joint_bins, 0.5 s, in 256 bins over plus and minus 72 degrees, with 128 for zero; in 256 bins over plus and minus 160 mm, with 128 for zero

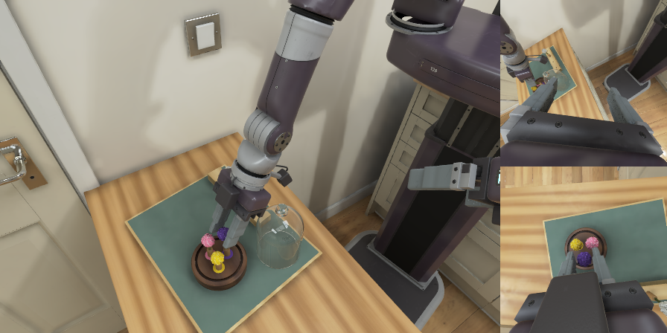R joints 2 49 45 62 1 -5 -1, 589 -204 114, 48 -1 -88, -3 -100 0, 34. L joints 2 34 10 114 54 53 -7, 375 53 300, -20 -65 -73, -69 62 -37, 94. Torso joints 930. Camera 778 92 651, -46 -53 -71, -75 67 -1

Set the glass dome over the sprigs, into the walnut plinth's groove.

128 117 129 135 129 131 127 91 128 128 128 128 128 128 128 255 128
